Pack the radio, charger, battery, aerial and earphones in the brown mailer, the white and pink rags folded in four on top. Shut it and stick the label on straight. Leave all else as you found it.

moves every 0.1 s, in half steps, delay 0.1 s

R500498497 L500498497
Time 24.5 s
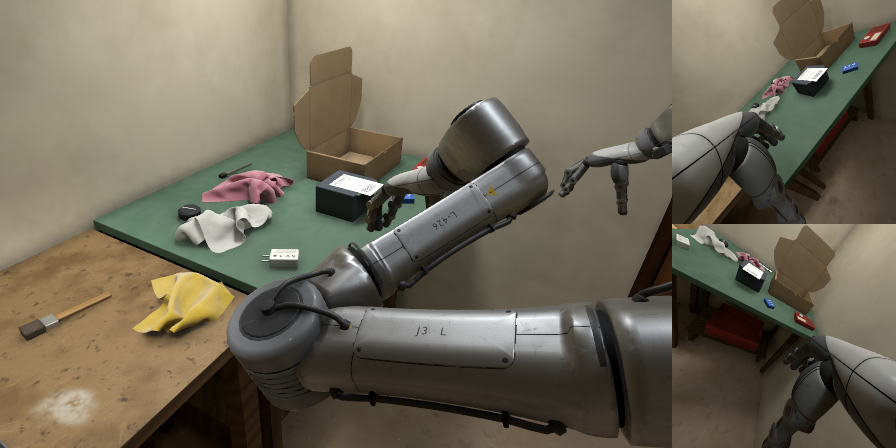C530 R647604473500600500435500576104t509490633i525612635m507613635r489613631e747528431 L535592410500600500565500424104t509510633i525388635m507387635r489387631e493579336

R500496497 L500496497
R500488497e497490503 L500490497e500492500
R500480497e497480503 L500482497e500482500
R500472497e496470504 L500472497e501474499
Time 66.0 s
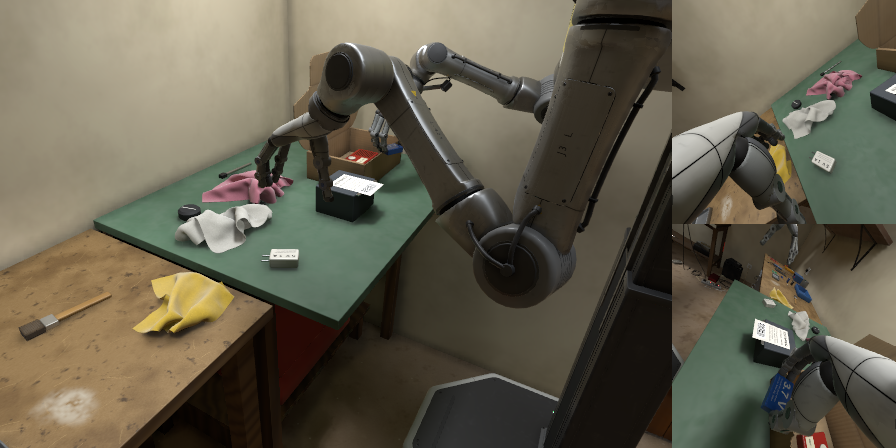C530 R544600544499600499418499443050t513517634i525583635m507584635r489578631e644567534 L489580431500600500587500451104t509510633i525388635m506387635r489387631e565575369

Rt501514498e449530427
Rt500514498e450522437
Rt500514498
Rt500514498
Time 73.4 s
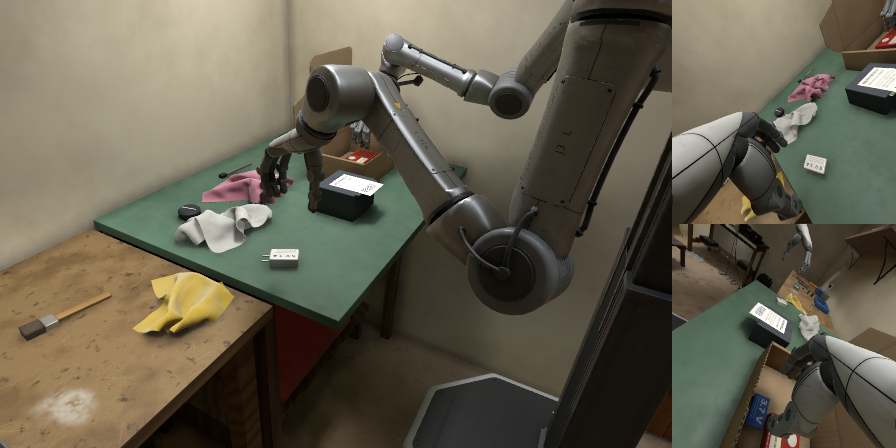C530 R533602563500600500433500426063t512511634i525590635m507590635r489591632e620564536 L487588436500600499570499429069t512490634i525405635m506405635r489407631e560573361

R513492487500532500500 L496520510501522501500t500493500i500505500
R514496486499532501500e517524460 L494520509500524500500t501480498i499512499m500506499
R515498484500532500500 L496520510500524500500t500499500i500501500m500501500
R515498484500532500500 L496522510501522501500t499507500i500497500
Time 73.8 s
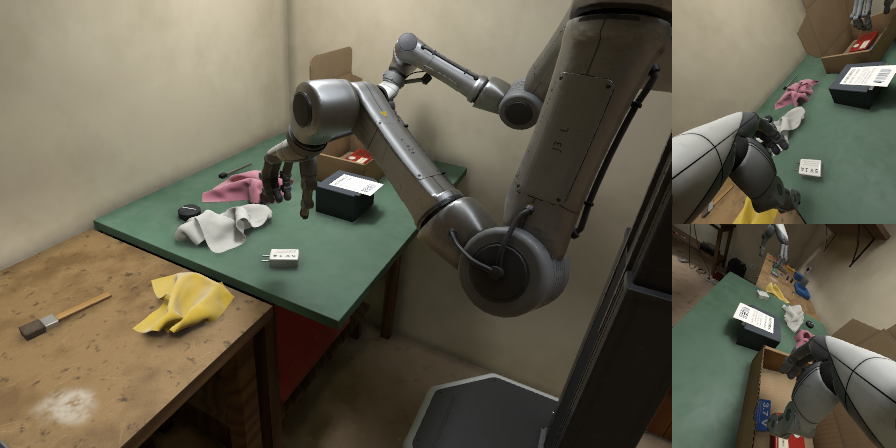C530 R535601561500600500419500441063t512511634i525590635m507590635r489591632e623568530 L486592438500600499558499419056t513482634i525412635m506409635r489409631e556571359

R515498484500530500500 L496522510503522500500
R515498484500530500500 L496520510501522499500
R517496486500532500500e524514467 L496520510500522500500
R517498486500532500500e532510476 L494520511501522501500
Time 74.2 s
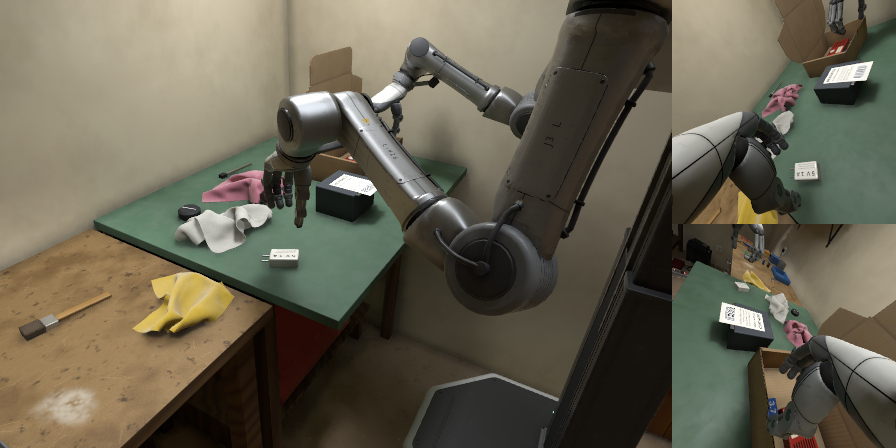C530 R539600557500600500407500463063t512511634i525590635m507590635r489591632e628573521 L484597440500600500543500410063t512489634i525410635m506409635r489409631e551569356

R518500484500532500500e529510473 L496518510501522501500
R520500486500532500500e529510473 L496518510500522500500
R523500486500530500500e534508477 L497518509500522500500
R525500486501530499500e539506480 L497516509501522499500
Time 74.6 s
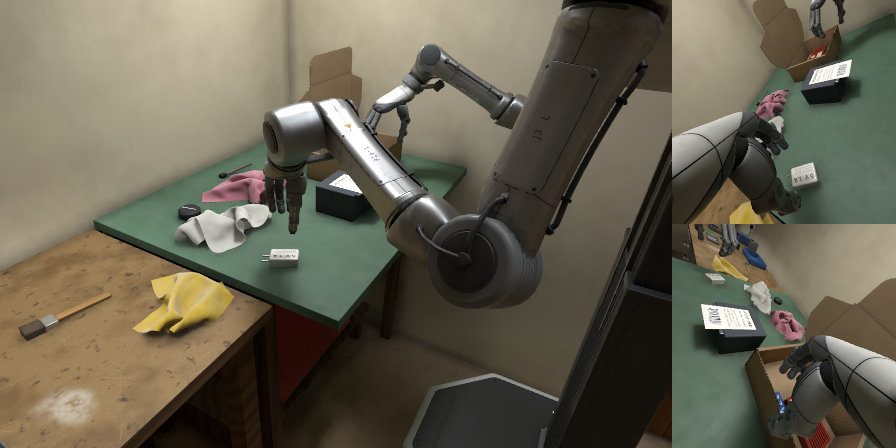C530 R543600554500600499401500490063t512511634i525590635m507590635r489591632e637575513 L483603443500600499525499403064t512489634i525409635m506409635r489409631e544566355

R535504481501532499500e548504477 L497516509501522499500
R545506480500532500500e558504473 L496520507500520500500
R552506478500532500500e559504466 L494534511501516501500
R556508480500532500500e561500464 L494548514501514501500
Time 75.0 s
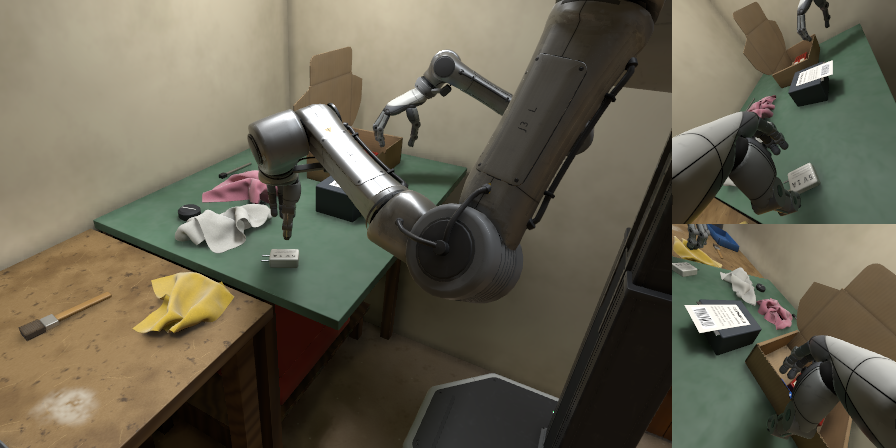C530 R549601551500600500401500511063t512511634i525590635m507590635r489591632e646576509 L482606445500600500511500401064t512489634i525409635m506409635r489409631e540564356

R558510481500530500500e559498463 L494554514500512500500
R558510481500530500500e556496463 L496556510500508500500
R552510481500528500500e552492470 L499550504501504501500
R544508484500524500500e547490478 L500542500
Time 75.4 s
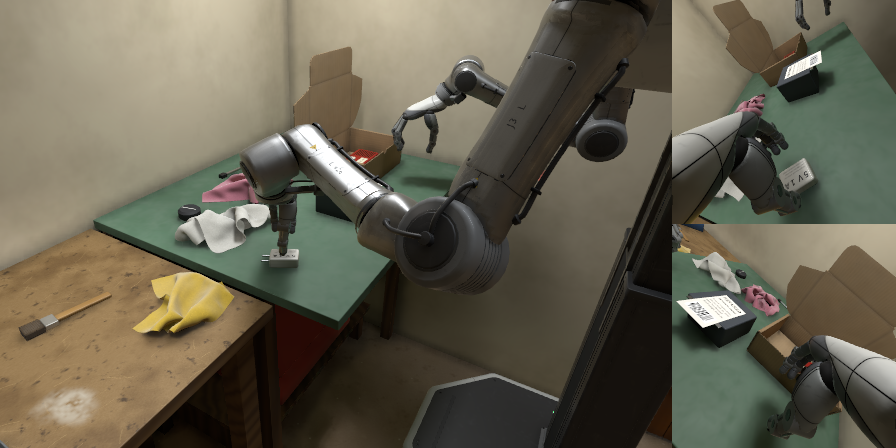C530 R563603546500600500407500538063t512511634i525590635m507590635r489591632e663575499 L480620448500600500501500400064t512489634i525409635m506409635r489409631e538565360

R534506488500518500500e534492488 L503532500
R525504491500512500500e523494494 L501522501
R513502496e510498499 L500510500
hold
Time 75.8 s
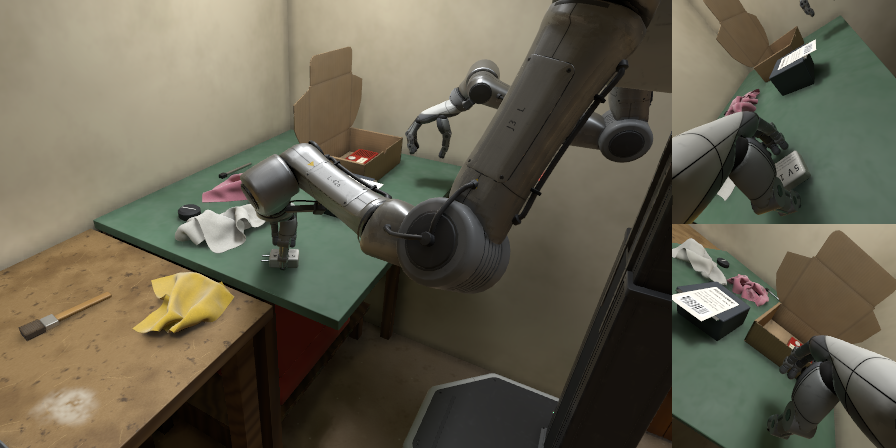C530 R569604544500600500413500548063t512511634i525590635m507590635r489591632e668574496 L480626448500600500501500400064t512489634i525409635m506409635r489409631e539566362

L501498499
hold
Lt500497500i500502500m500502500r500502500
Lt501494500i500505500m500505500r500505500
Li500505500r500505500
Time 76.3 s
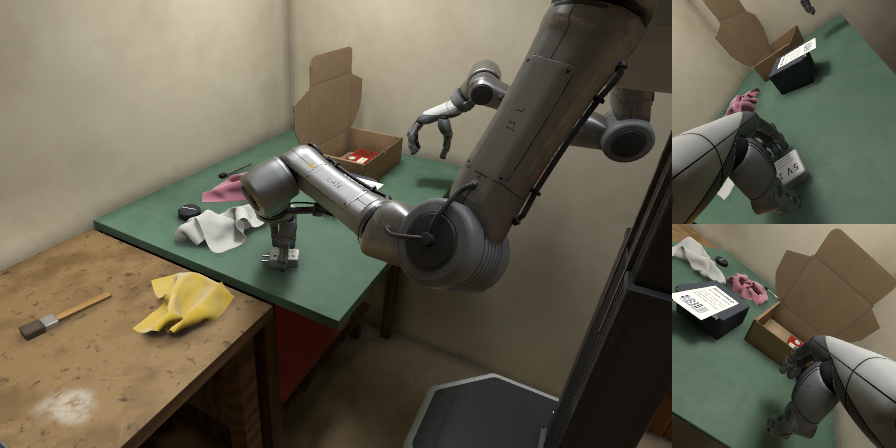C530 R569605544500600500413500549063t512511634i525590635m507590635r489591632e669574496 L480627448500600500501500400062t512488634i525410635m506410635r489410631e539566362

Lt501495500i500505500m500505500r500505500
Lt501496500i500505500m500505500r500505500
Li500505500m500505500r500505500
Lt501497500i500504500m500505500r500505500
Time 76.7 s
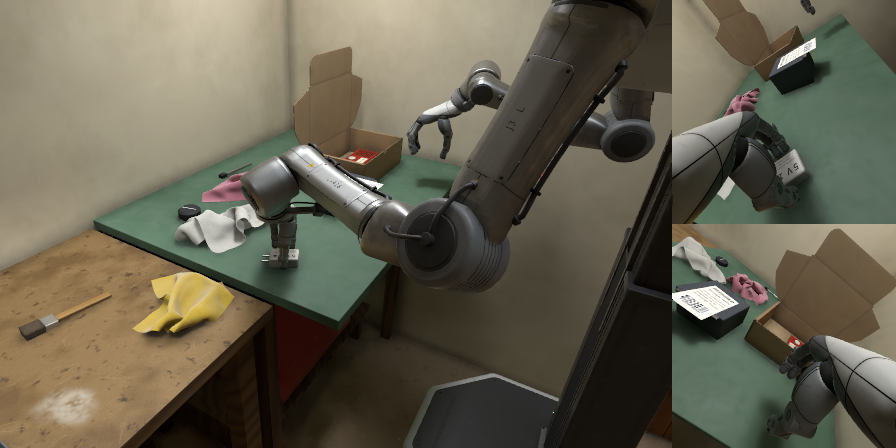C530 R569605544500600500413500549063t512511634i525590635m507590635r489591632e669574496 L480627448500600500501500400049t513482634i525417635m506417635r489416631e539566362

Lt501497500i500504500m500505500r500505500
Lt501497500i500504500m500505500r500505500
Lt501497500i500504500m500505500r500505500
Lt501497500i500504500m500505500r500505500
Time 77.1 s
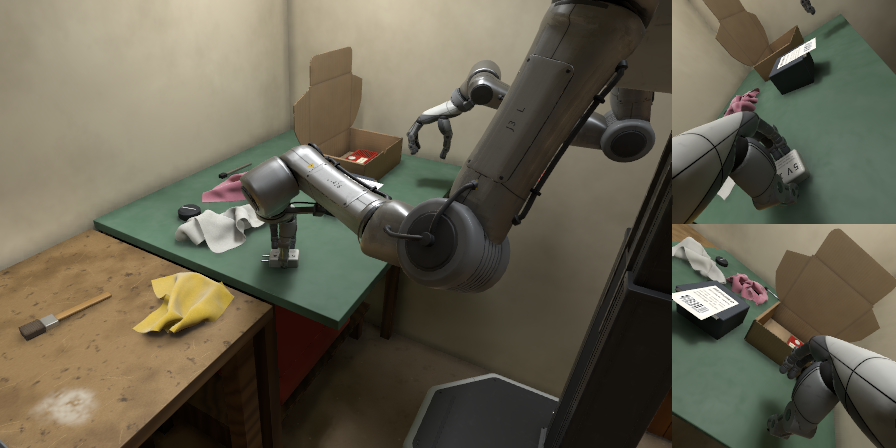C530 R569605544500600500413500549063t512511634i525590635m507590635r489591632e669574496 L480627448500600500501500400040t514478634i524422635m506423635r489423631e539566362

Lt500500501i500504500m500505500r500505500
Lt500501500i500504500m500499500r500502500
Li500504500m500499500r500499500
Lt500497499i500499500m500501499r500501500
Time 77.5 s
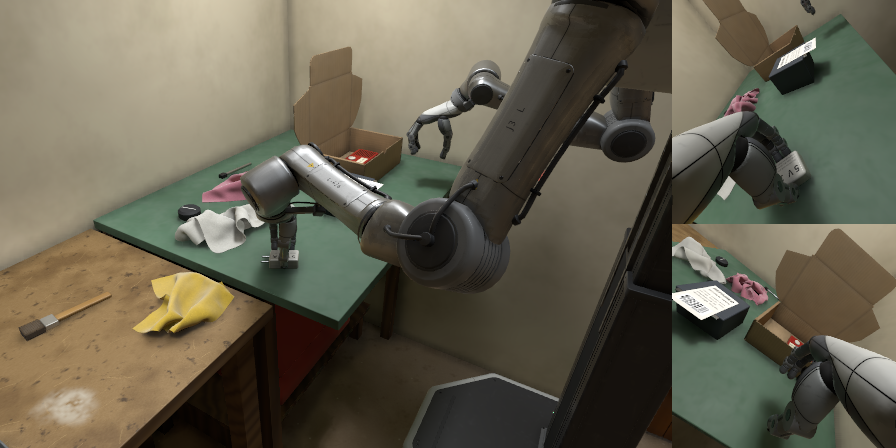C530 R569605544500600500413500549063t512511634i525590635m507590635r489591632e669574496 L480627448500600500501500400039t513480634i525426635m506425636r489426632e539566362

Lt501490499i500502499m500504499
Lt502483497i500506498m500506498r500502499
Lt502480497i499510498m500506499r500503499
L503486500500498500500t501482496r500504499
